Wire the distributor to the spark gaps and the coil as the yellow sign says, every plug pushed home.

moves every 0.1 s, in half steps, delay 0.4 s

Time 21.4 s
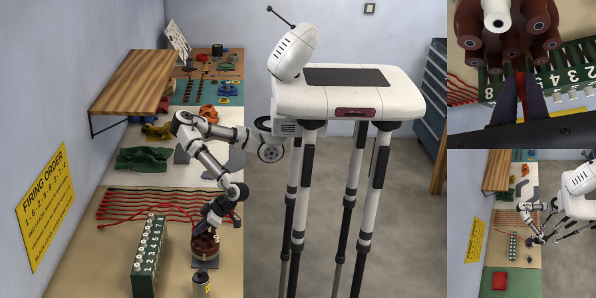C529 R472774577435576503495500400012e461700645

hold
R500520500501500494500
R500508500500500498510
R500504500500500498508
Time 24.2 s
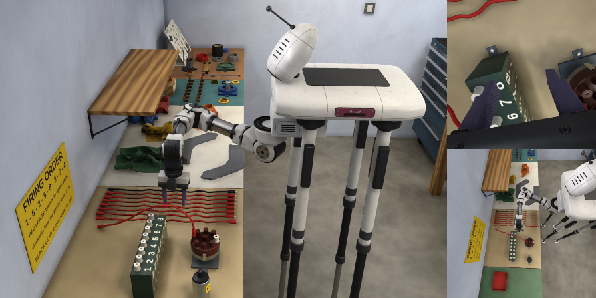C529 R453765608497600497599502487060e467716699

R373522522517446508500e481500458
R370528519516446510500e481502454
R371532515516446512500e481510454
R373538512515446514500e481510452
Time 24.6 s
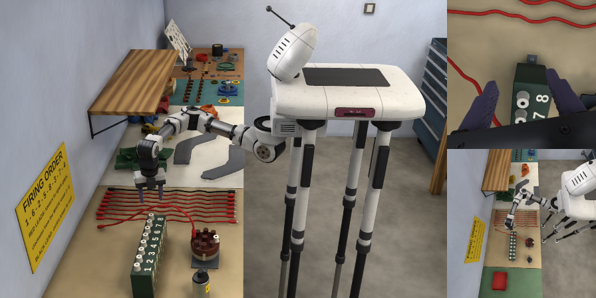C529 R427766616496600507595502532060e465717695

R378542509515446516500
R396546505514448518500
R420546499512452517500
R452538494509460515500
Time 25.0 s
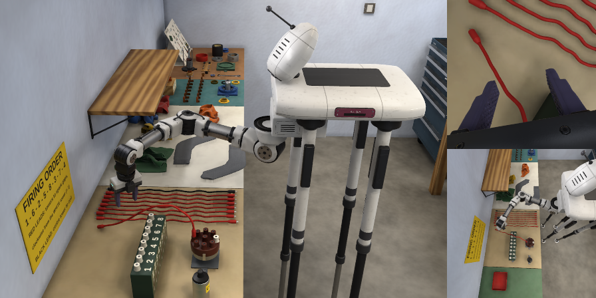C529 R402772620487598515577500564060e461718687

R478528490505470512500
R493516494502484509500
R499506496501494504500
hold
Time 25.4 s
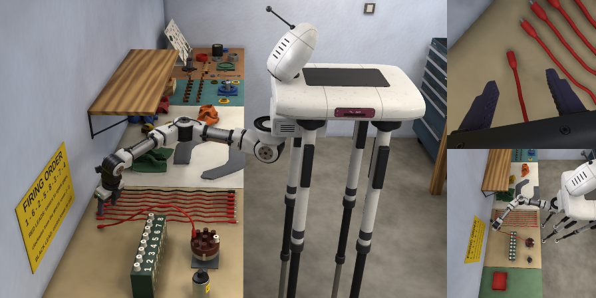C529 R383781622473595517552499586060e459722680

hold
hold
hold
R484516504501502502476
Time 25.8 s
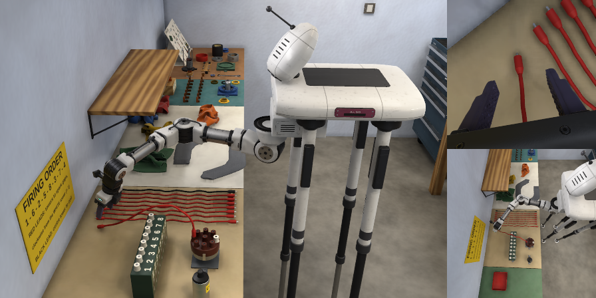C529 R381784621467593516543500590060e459724681

R468534511503502505500e497510487
R455560516504502509500
R453574515504504509500
R476578506502504507474
R501568496
